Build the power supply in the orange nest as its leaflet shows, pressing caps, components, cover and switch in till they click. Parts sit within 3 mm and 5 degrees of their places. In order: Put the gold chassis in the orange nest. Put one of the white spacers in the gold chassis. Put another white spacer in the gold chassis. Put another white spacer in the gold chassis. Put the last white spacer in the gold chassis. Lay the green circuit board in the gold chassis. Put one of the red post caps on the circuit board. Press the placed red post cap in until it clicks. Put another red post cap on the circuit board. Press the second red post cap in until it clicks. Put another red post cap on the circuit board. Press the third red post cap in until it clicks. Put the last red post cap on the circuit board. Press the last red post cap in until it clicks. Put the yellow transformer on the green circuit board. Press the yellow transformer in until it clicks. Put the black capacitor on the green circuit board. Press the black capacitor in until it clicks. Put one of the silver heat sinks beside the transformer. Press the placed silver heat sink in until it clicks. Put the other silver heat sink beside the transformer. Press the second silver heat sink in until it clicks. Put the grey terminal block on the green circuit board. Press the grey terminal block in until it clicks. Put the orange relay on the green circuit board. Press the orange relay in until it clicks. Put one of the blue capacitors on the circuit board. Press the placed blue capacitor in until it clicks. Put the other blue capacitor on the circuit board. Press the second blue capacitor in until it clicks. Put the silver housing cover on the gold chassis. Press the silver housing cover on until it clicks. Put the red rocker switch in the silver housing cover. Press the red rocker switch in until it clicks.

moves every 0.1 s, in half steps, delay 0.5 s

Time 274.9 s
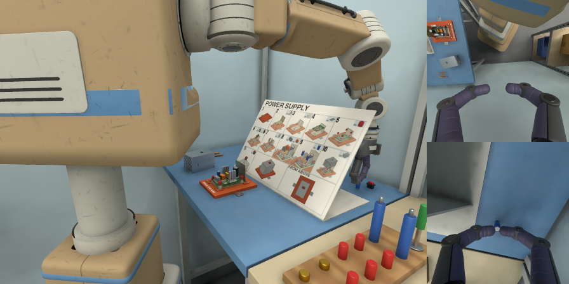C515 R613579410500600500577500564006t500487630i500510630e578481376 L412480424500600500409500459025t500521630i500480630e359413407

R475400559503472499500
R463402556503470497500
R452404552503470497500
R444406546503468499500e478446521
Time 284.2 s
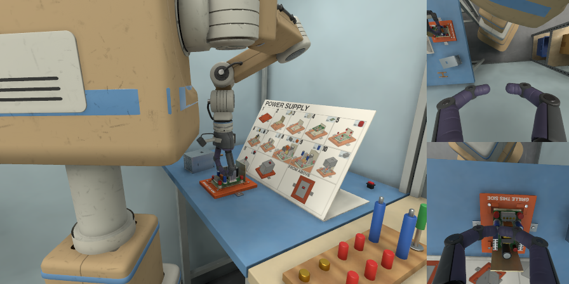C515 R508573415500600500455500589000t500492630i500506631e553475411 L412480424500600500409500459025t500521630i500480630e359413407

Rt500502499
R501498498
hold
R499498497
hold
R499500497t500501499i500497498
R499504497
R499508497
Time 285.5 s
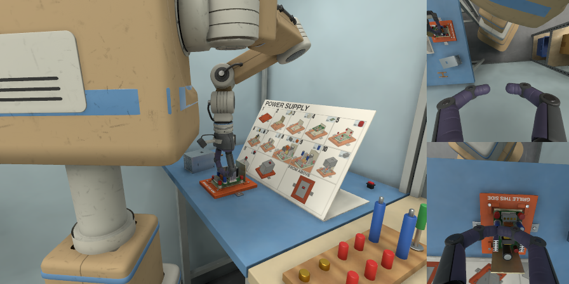C515 R508575414500600500455500590000t500492629i500505630e553476411 L412480424500600500409500459025t500521630i500480630e359413407

R500498500500500500500
hold
Rt500523480i500466466
hold
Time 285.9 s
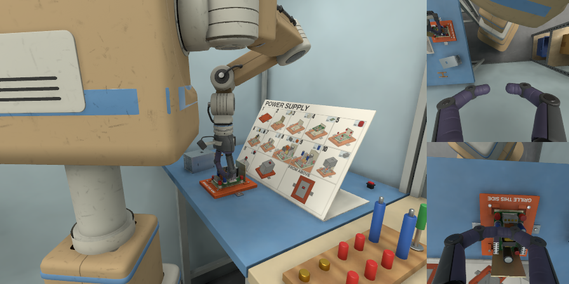C515 R508576414500600501455499589000t500493626i500504627e553477411 L412480423500600500409500459025t500521630i500480630e360413407

hold
hold
R499500497i500467465
R499498497t500522479i500468465
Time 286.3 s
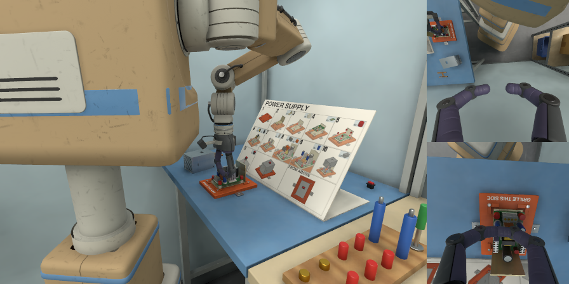C515 R508575415500600501455499589000t500494628i500504629e553476411 L412480424500600500409500459025t500521630i500480630e360413407

hold
R499492497t500518484i500472473
R499484497t500508494i500486490
R498472499t500488501i500512501
R498464499t500486502i500516502
R499466497t500487502i500516502
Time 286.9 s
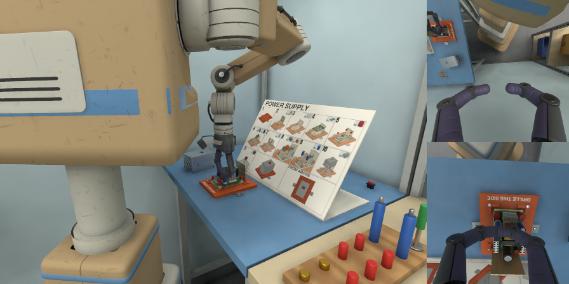C515 R508575414500600500455500590000t500494628i500504629e553476411 L412480424500600500409500459025t500521630i500480630e360413407

R499474497498500499500
R499486497
hold
hold
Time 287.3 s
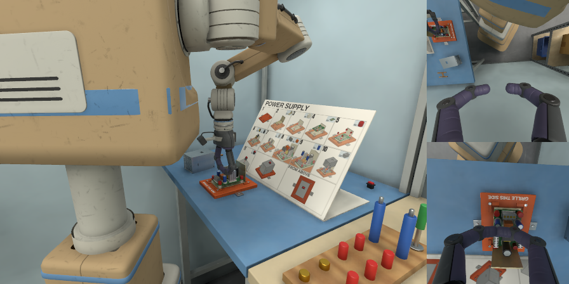C515 R508571414500600501455499590000t500490628i500506628e553474411 L412480424500600500409500459025t500521630i500480630e360413407

hold
hold
hold
hold
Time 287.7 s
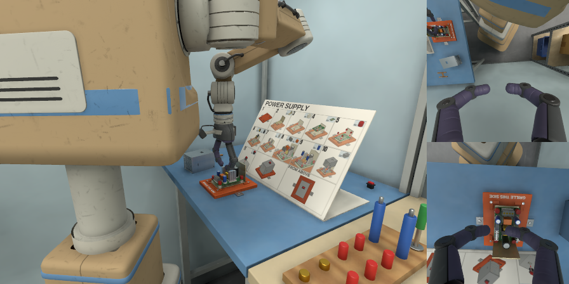C515 R508567414500600500455500589024t500479630i500520631e554471411 L412480424500600500409500459025t500521630i500480630e360413407

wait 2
R496494509500480500500t500504500i500498500
R496492520500460500500t500507500i500495500
R497492529502442501500
R497492529502434501500i500495500e494486504
R499494528500428500500t500502500i500495500e489488506
R502498527500426500500t500502500i500495500e491488505
R504504528500426500500t500503500i500495500e491496505
R504508526500432500500t500503500i500495500
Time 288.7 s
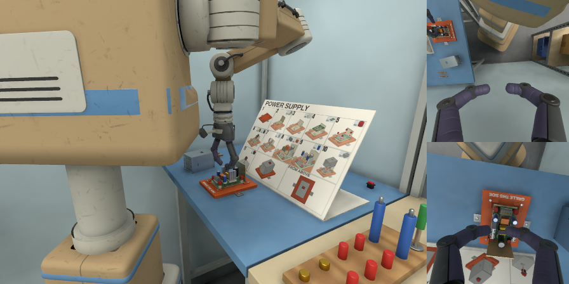C515 R508567417500600500439500579017t500484630i500517631e553470411 L412480424500600500409500459025t500521630i500480630e360413407

R504514517501450498500t500504500i500495500
R502514505503470499500t500504500i500495500
R500508500502486501500t500504500i500495500
Rt500504500i500497500
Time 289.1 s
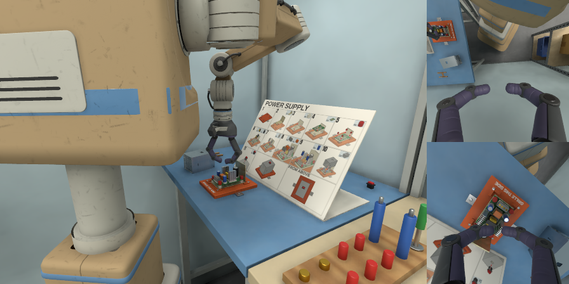C515 R508567424500600500407500538008t500487630i500512631e551468412 L412480424500600500409500459025t500521630i500480630e359413407

Rt500502498i500495497
R499498497t500502498i500495497
Rt500502498
R496504498
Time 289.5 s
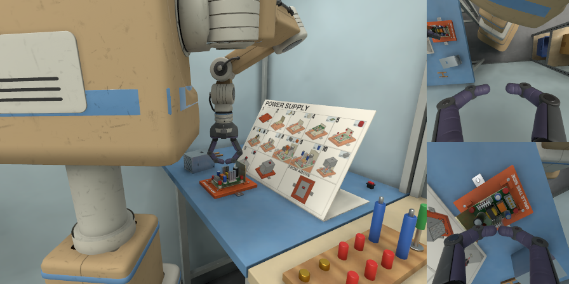C515 R509570427500600500400500507000t500491630i500507631e551469413 L412480424500600500409500459025t500521630i500480630e360413407

R496510498
R499514497
R500514496
R500516496t500506496i500490494
R500520494t500516489i500476482
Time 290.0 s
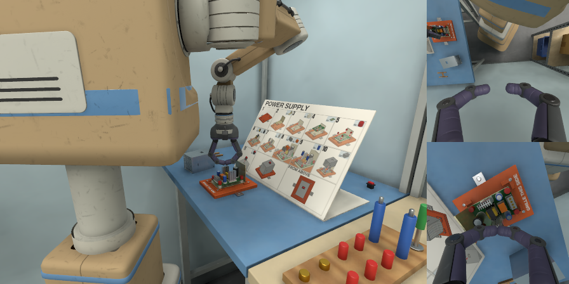C515 R509570427500600500400500506000t500492630i500505631e551469412 L412480424500600500409500459025t500521630i500480630e359413407

R500522494t500524481i500467468
R501524492498502499500t500524481i500466467
Rt500524482i500466468
R501498498500500500500t500523483
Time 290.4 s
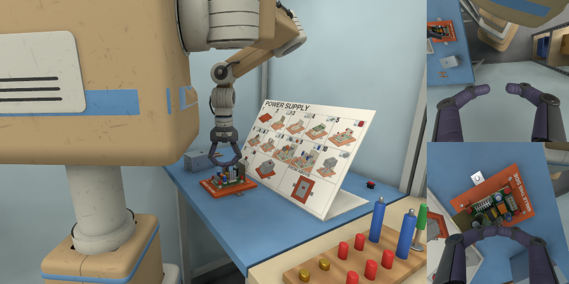C515 R509572427500600500400500506000t500492629i500505629e550471413 L412480424500600500409500459025t500521630i500480630e360413407

hold
Rt500523481i500465466
Rt500523480
hold
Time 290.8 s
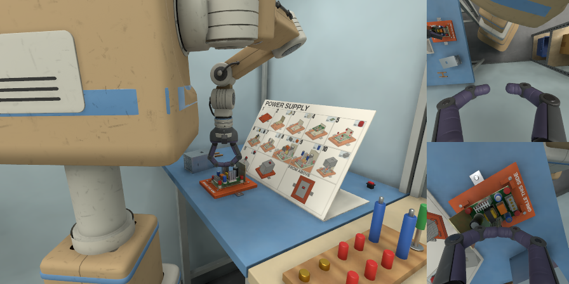C515 R509573427500600500400500506000t500494626i500505627e550472413 L411480424500600500409500459025t500521630i500480630e360413407

R499500497
Rt500522479i500466464
R501498498
R502494496t500520482i500469470
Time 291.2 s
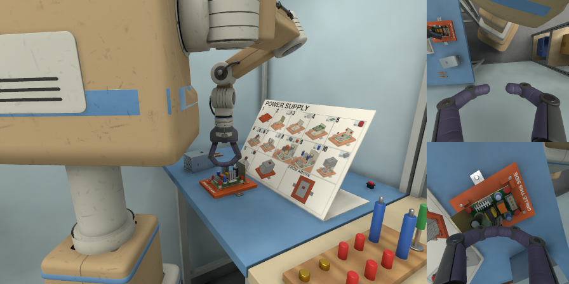C515 R509572428500600501400500506000t500495628i500504629e551471413 L412480424500600500409500459025t500521630i500480630e360413407

R502486496500498500500t500507495i500485489
R499478493500504500500t500504498i500491496
R496476490500514500500t500514490i500478483
R492480473500534500500t500523480i500468467
R491488455500558500500t500525478i500466463
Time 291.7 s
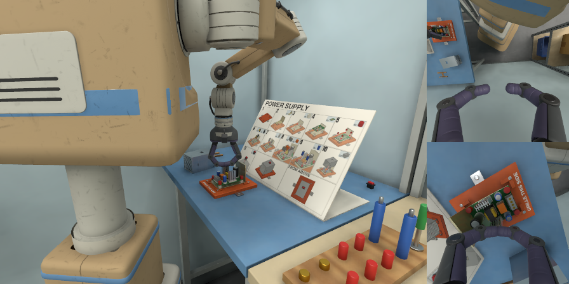C515 R509572428500600500400500506000t500494628i500504629e551471413 L412480424500600500409500459025t500521630i500480630e360413407

R495500446500572500500
R499514445498574499500e504520500
R501522461498556499500t500520482i500469469e504518502
R500524478500532500500t500517485i500472475
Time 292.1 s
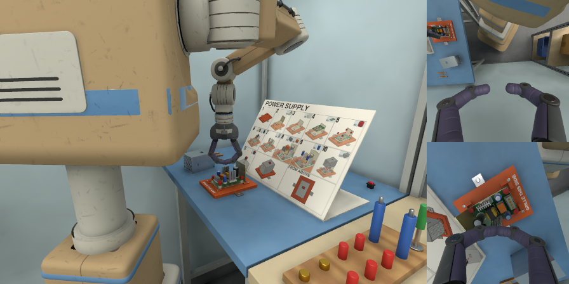C515 R509568426500600501401500513000t500494629i500504630e552469412 L412480424500600500409500459025t500521630i500480630e359413407

R500516494500512500500t500513488i500477480
Rt500509491i500482485
R499500497t500506494i500487490
Rt500502497i500494495
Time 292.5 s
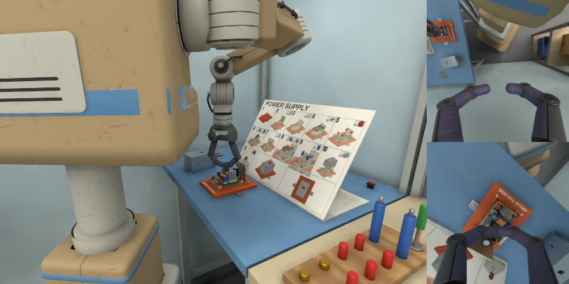C515 R508570416500600500419500558000t500495629i500504630e553472411 L412480424500600500409500459025t500521630i500480630e359413407

Rt500498499i500500499
R498500499t500497500i500503500
R496506498500502500500
R496510498
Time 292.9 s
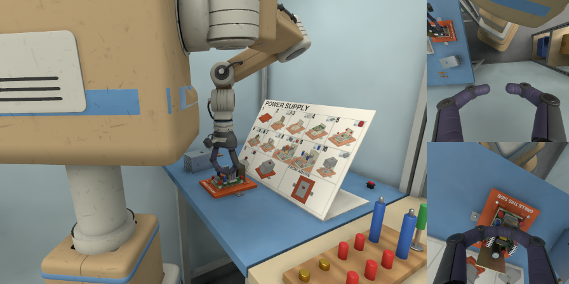C515 R508573414500600500424500565000t500493628i500504629e553474411 L412480424500600500409500459025t500521630i500480630e359413407

R497514497t500511493i500484489
R500514496t500520484i500472474
R500514496t500499502i500503503
R500516496t500498504i500503504
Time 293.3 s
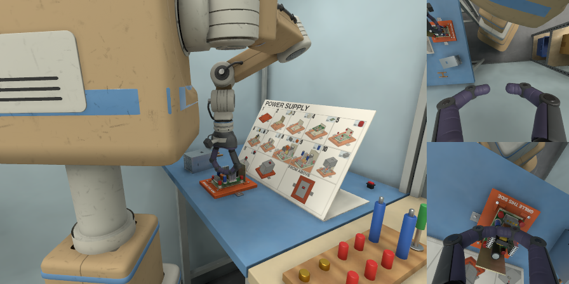C515 R508573414500600500424500565000t500491628i500505629e553475411 L412480424500600500409500459025t500521630i500480630e359413407

R502518496500500500500
R502520496i500502505
hold
Rt500494505
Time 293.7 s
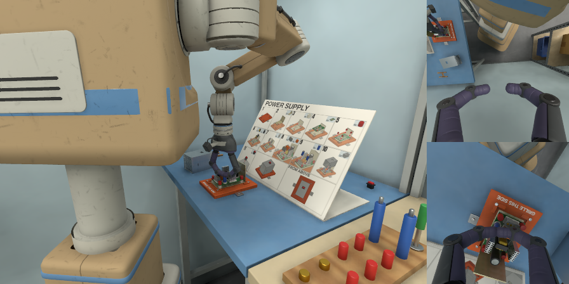C515 R508576414500600500425500566000t500492626i500504626e552477411 L412480424500600500409500459025t500521630i500480630e359413407

R501498498500500500500t500497504i500502503
Rt500507498i500488494
R501502498t500519488i500475479
Rt500523483i500470471
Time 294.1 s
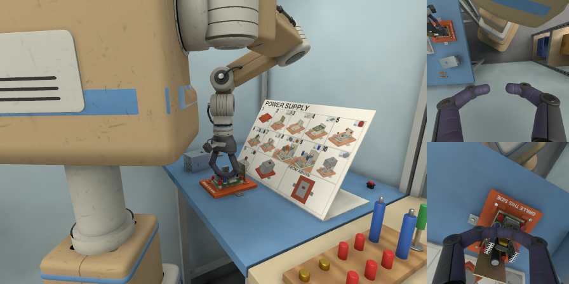C515 R508576414500600501425500566000t500492625i500504625e553477411 L411480424500600500409500459025t500521630i500480630e360413408

Rt500522484
R499500497i500469471
R499498497i500470470
R499498497t500521482
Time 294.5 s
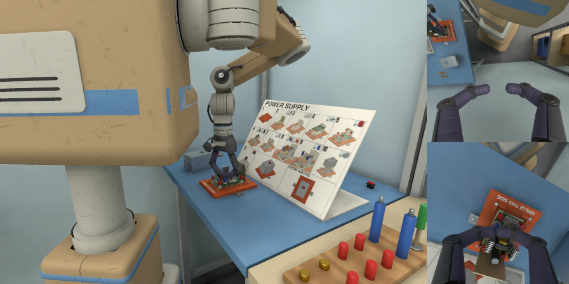C515 R508576414500600501425500566000t500492626i500503626e553477411 L412480424500600500409500459025t500521630i500480630e360413407

R499498497t500521482i500469468
R499490497t500517486i500474476
R498482499498500499500t500500503i500495498
R497476501t500505499i500491496
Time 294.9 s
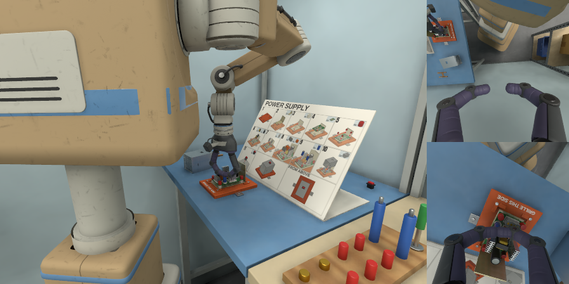C515 R508576414500600501425500566000t500493627i500504628e553477411 L412480424500600500409500459025t500521630i500480630e360413407

R497474503t500515491i500478483
R490476513500506500500t500524478i500468466
R481480529500512500500t500524478i500467464
R477492538500516500500t500523479
R477506540500516500500t500522479i500467465
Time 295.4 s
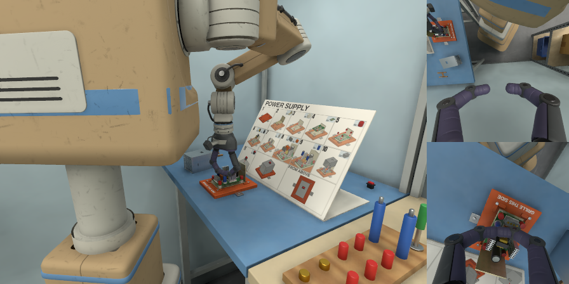C515 R508573414500600500425500566000t500492628i500504629e553475411 L412480424500600500409500459025t500521630i500480630e359413407

R485514526500512500500t500520482i500469469
R493516512t500516485i500473474
R497510501502502501500t500513488i500477480
Rt500509491i500482485
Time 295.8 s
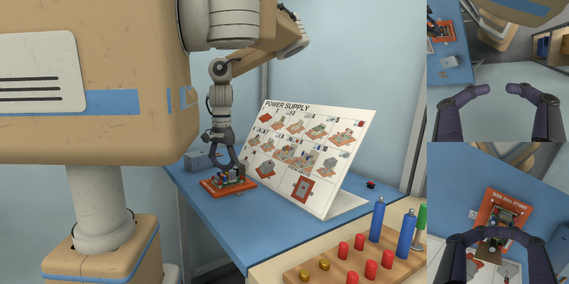C515 R506569419500600500428500570000t500494628i500504629e550472413 L412480424500600500409500459025t500521630i500480630e360413407

Rt500505494i500488490
Rt500502497i500494495
Rt500498500i500500499
R499504497t500496501i500504501
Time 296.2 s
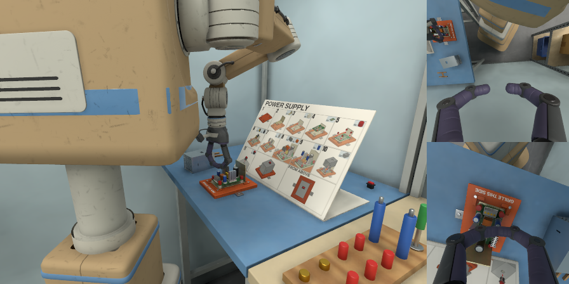C515 R503573424500600499434500575000t500494628i500504629e547475415 L412480424500600500409500459025t500521630i500480630e359413407

R499510497t500496501i500504502
R499514497501500498500i500503501
R499512497t500508496i500489493
R499512497t500500502i500501502
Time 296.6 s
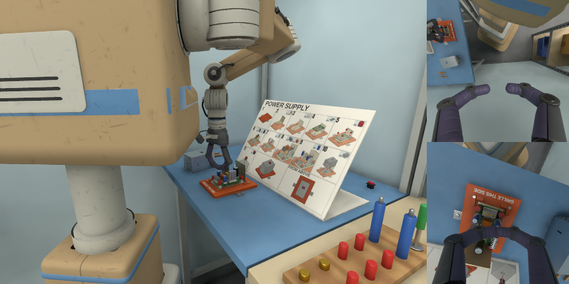C515 R503573424500600500434500575000t500492627i500504628e548475415 L412480424500600500409500459025t500521630i500480630e359413407

R500514496t500503498i500497498
R499516497t500512491i500486489
R500518496t500516488i500482486
hold
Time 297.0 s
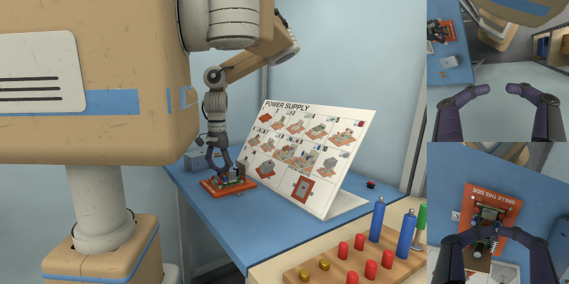C515 R503576424501600500434500575001t500488628i500506628e547477415 L412480424500600500409500459025t500521630i500480630e359413407

R499514497t500516490i500481489
hold
Rt500517490i500480488
Rt500517489i500479487
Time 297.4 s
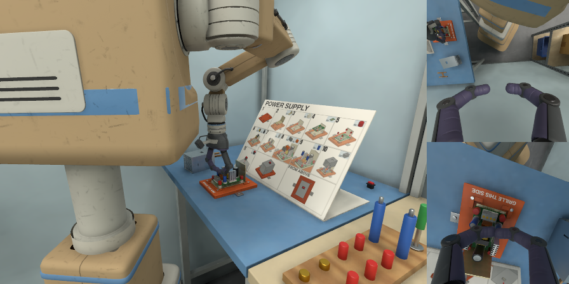C515 R504577423501600500434501575000t500490626i500502623e547478415 L412480424500600500409500459025t500521630i500480630e360413407

R498498499t500518489e502492501
R497478501t500519488i500478486
R497462503t500514491i500484490
R497454501t500501499i500499498
R497460497t500489504i500514503
R500472496t500487503i500517504
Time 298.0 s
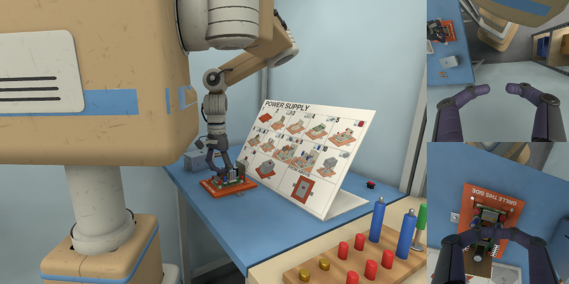C515 R504577423501600500434501575000t500490626i500502623e547478415 L412480424500600500409500459025t500521630i500480630e360413407

R499484497
hold
hold
hold
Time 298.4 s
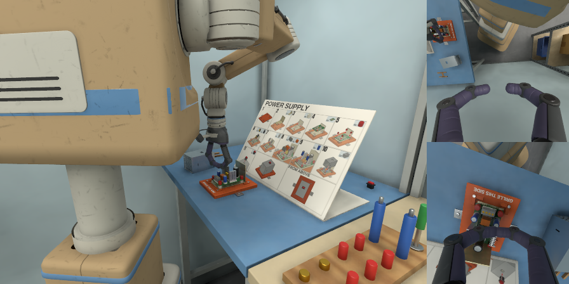C515 R503570424500600500434500575000t500491628i500503626e547472415 L412480424500600500409500459025t500521630i500480630e359413407

hold
hold
hold
hold
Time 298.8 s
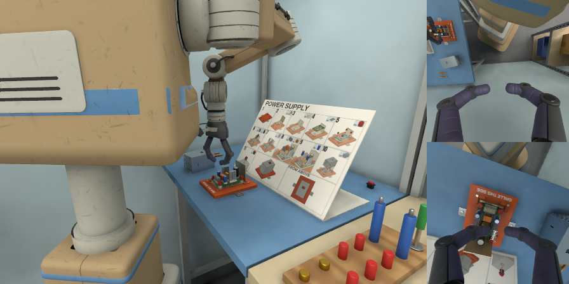C515 R503567424500600500434500575023t500479630i500519630e548471415 L412480424500600500409500459025t500521630i500480630e359413407

hold
R491492511500478500500t500499500i500502500
R481486525500454500500t500488501i500514502
R475482535500434500500t500484508i500522515
R474480537500422500500t500476515i500521514e468476515
R476480537500416500500i500518512e466472514
R476480536500416500500
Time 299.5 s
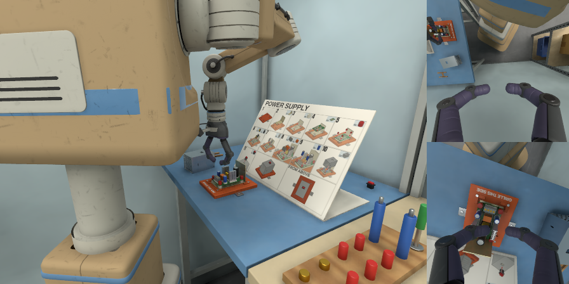C515 R503567425500600500430500571024t500479630i500520630e547470415 L412480424500600500409500459025t500521630i500480630e359413407

R480482533500414500500
R481484531500412500500
R481484531500412500500t500498500
R480482533502412501500e466476508
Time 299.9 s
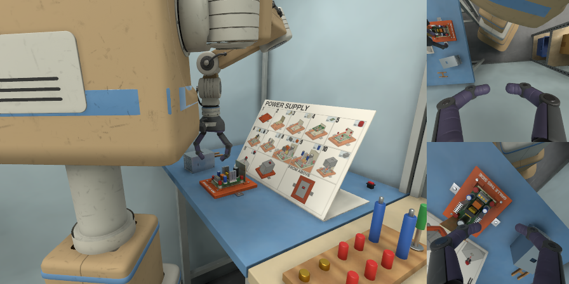C515 R498563433500600500403500525071t500456644i500543645e541466418 L412480424500600500409500459025t500521630i500480630e360413407

R481484531502412501500e465476507
R481486531500412500500e465480507
R482486532500412500500e463484506
R482486533500412500500e461484505
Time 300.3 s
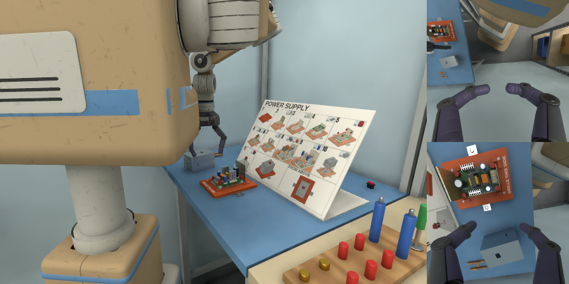C515 R494561439500600499405500470078t500453646i500548646e536463420 L412480424500600500409500459025t500521630i500480630e360413407

R482488533500414500500
R482492533502414501500e463500506
R480496537502412501500e460508507
R480504537502414501500e461522510
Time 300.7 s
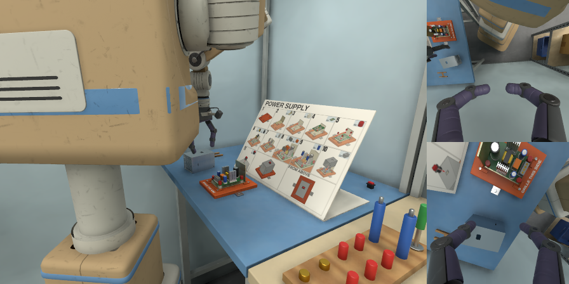C515 R490558447500600500442500419080t500451646i500548647e529458421 L412480424500600500409500459025t500521630i500480630e359413407

R482520533502418501500e465538511
R487534525500428500500e468546510
R492536514500450500500e477542508
R499528502503478499500e496530505
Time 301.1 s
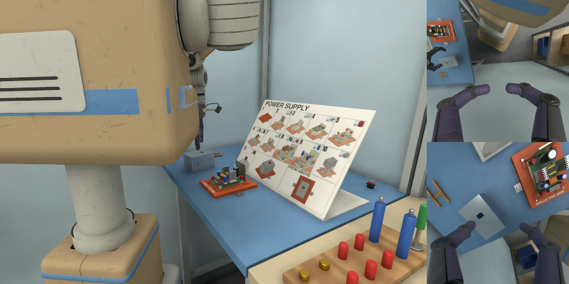C515 R486556456500600500509500400080t500451646i500548647e519456423 L412480424500600500409500459025t500521630i500480630e359413407

R502514496
R502504496
hold
hold
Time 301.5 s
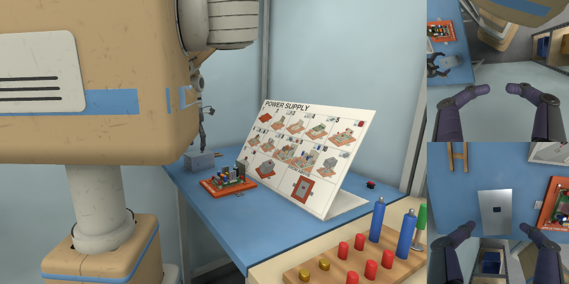C515 R483563462500600499556499417080t500451646i500548647e513464425 L411480424500600500409500459025t500521630i500480630e359413407

hold
hold
hold
hold
hold
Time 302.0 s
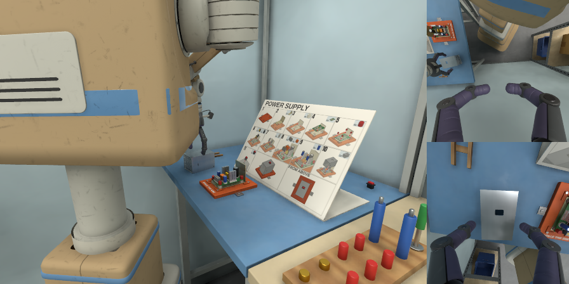C515 R483565462501600500558500418080t500451646i500548647e513466425 L412480424500600500409500459025t500521630i500480630e359413407

R501502498
R501510498499500502500
R501520498
R502524496
R502522496
R501518498t500505499i500495499
R501514498
R499508497i500495498
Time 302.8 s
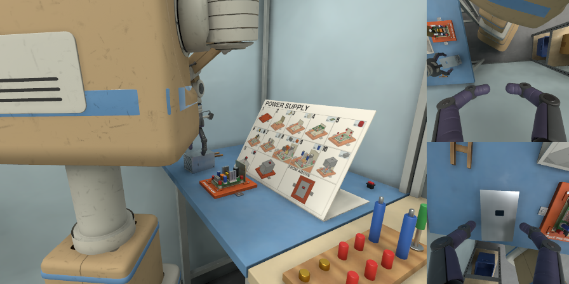C515 R483567462500600500558500418080t500451646i500548647e513468425 L411480424500600500409500459025t500521630i500480630e359413407

R500504496t500504496i500494493
Rt500505494
Rt500505494i500498498
R501496498t500509497i500490500
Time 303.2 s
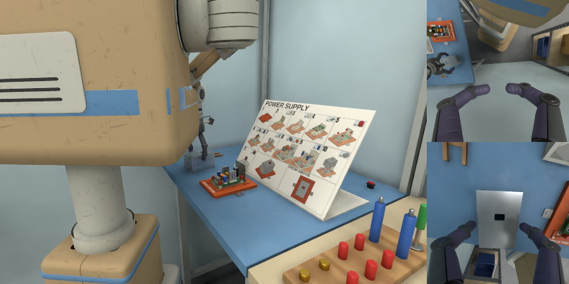C515 R483572462500600500558500418076t500453646i500546646e512471425 L412480424500600500409500459025t500521630i500480630e359413407

Rt500522497i500468493
Rt500534491i500450479
Rt500539486i500446472e499510502
Rt500539484
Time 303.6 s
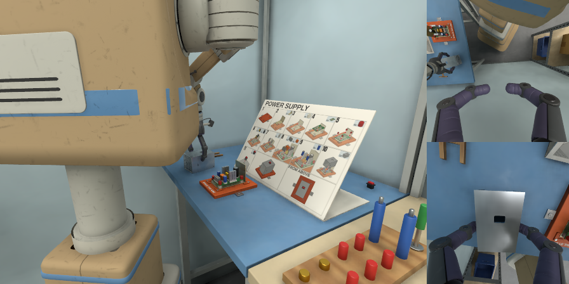C515 R483573462500600500558500418065t500458641i500540640e512472425 L412480424500600500409500459025t500521630i500480630e359413407

Ri500448472
hold
hold
hold
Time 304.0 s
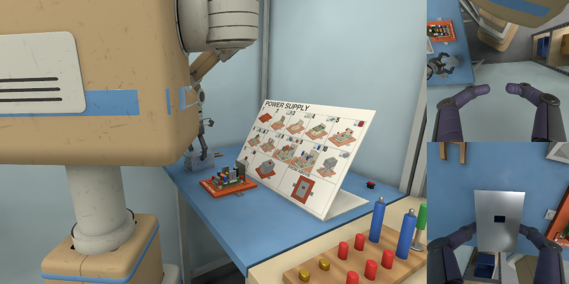C515 R483573462500600500558500418061t500461641i500538641e512472425 L411480424500600500409500459025t500521630i500480630e359413407

hold
R502498496
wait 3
R502492496
R502484496
R502470494
R507456488
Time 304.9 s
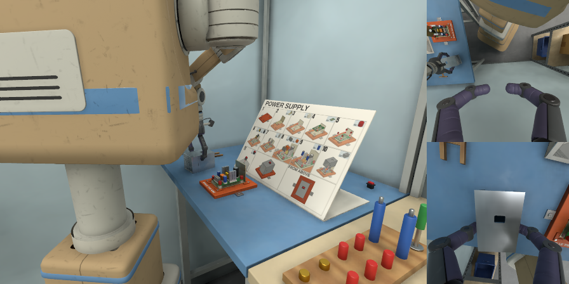C515 R483573462500600500558500418060t500461641i500538641e512473425 L412480424500600500409500459025t500521630i500480630e359413407

R522442464500502500500
R538432440500504500500
R550434423500508500500
R556442413498510499500
R558454409498510499500
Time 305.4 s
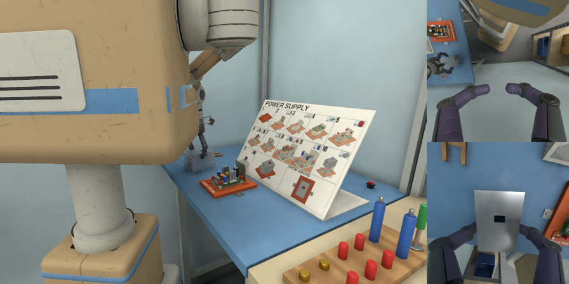C515 R484569461500600500558500418060t500461641i500538641e515469425 L412480424500600500409500459025t500521630i500480630e359413407

R560460408498512499500
R558466407497512501500
R556476413497510501500
R545488430498506499500
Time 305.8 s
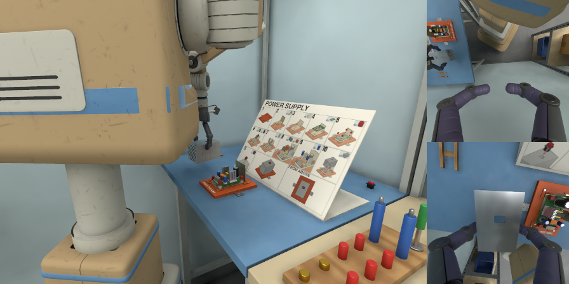C515 R492556449500600501554501416060t500461641i500538641e532458420 L412480424500600500409500459025t500521630i500480630e359413407

R533500447496504498500
R517510470
R504516486498502499500
R497512497
